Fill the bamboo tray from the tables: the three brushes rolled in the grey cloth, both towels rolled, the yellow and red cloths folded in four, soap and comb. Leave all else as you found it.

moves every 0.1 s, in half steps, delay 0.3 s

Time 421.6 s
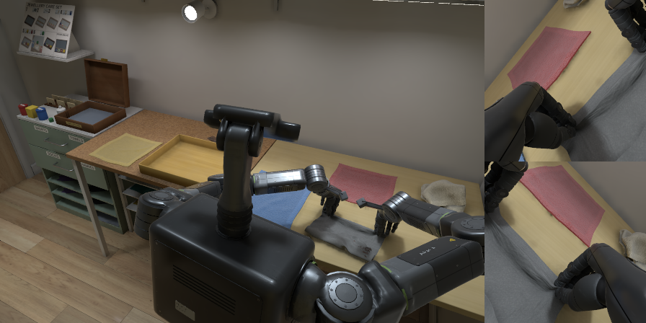C533 R617708463500600500533500594000t515539625i523551626m504549626r488547622l472549610e618626368 L581708488500600500424500435000t515461625i522451625m503452625r487453622l472451609e483665468

R490482484505498497500 L485476483505498497500
R490482484505498497500e504490484 L487476483505498497500
R488482487505498497500 L487478483507498496500e488494509
R490482486505498495500 L488478485
R490482486505498497500 L486478485505498497500
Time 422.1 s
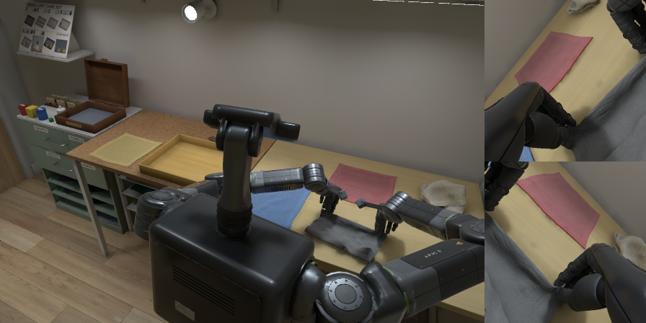C533 R616704460502600504532496595000t515539625i523551626m504549626r488547622l472549610e619624363 L579702485502600503425504434000t515461625i522451625m503452625r487453622l472451609e480664469

R490482486505498497500 L488476485505498497500
R490482486505498497500 L487478483507498496500
R490482486505498497500 L487478483505500497500
R490482486505500497500 L485478483505500497500
R490484484507500494500 L485480481505500497500
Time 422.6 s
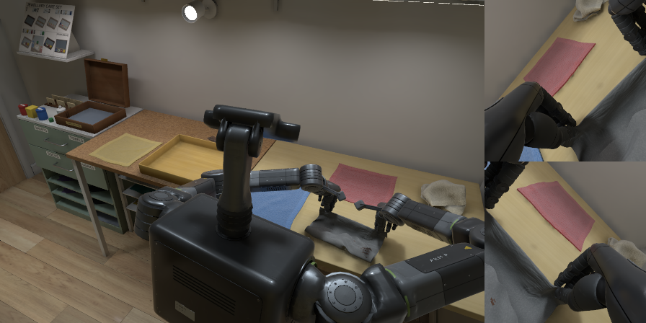C533 R614700457505600508531491595000t515539625i523551626m504549626r488547622l472549610e620623359 L577698482505600508426509433000t515461625i522451625m503452625r487453622l472451609e477663471

R487486483507500494500 L484482479507498496500
R489488480507500496500 L484484479507500496500
R489488480507500496500 L484486479507500494500
R489488480507500496500 L484486479507500496500
R487488483507500494500 L484486479507500496500
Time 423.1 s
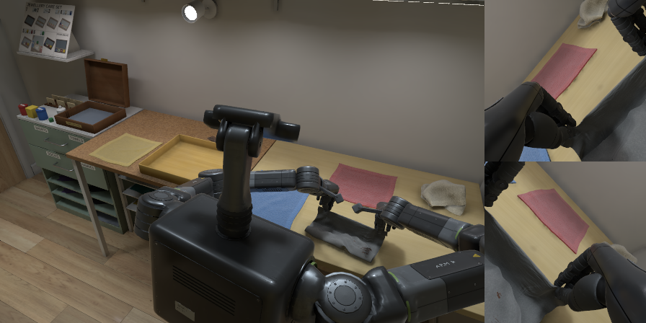C533 R612696454509599513530485594000t515539625i523551626m504549626r488547622l472549610e622623353 L574693477508599513427515433000t515461625i522451625m503452625r487453622l472451609e475664472

R487488483507498494500 L484484477507500496500
R487488483507498496500 L482486480507500496500
R493490487 L488490487505500497500
Re499496498
hold
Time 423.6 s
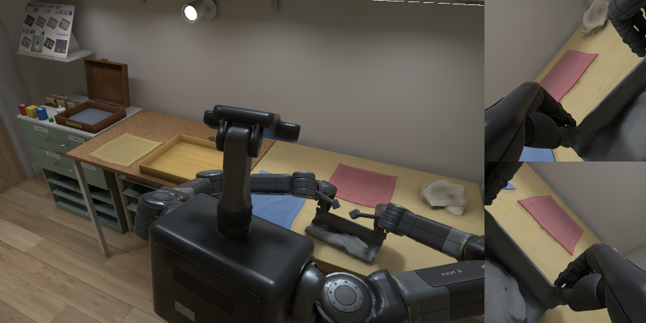C533 R609694450513597519528478593000t515539625i523551626m504549626r488547622l472549610e623625348 L571690472512597520428522434000t515461625i522451625m503452625r487453622l472451609e473664472

hold
hold
hold
hold
hold
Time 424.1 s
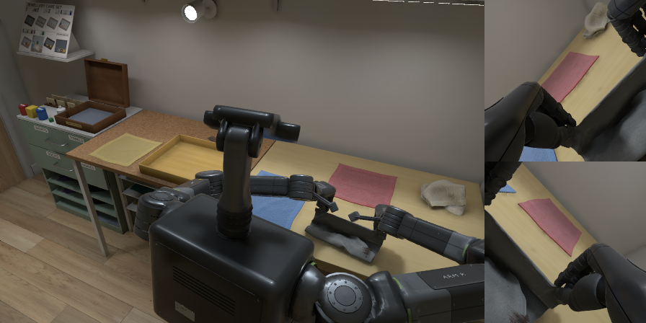C533 R609693448513597521528476593000t515539625i523551626m504549626r488547622l472549610e623625346 L570689471514597522428525435000t515461625i522451625m503452625r487453622l472451609e472665472

R493500489503502497500 L492500494501502498500
R487500481505502495500 L488504485505502497500e490502501
R483502475507502494500 L484506479507502496500
R486498477509502496500 L485504481507502496500
R485502475507504496500 L485506481507502494500
R483500475507504494500 L487506481507504494500
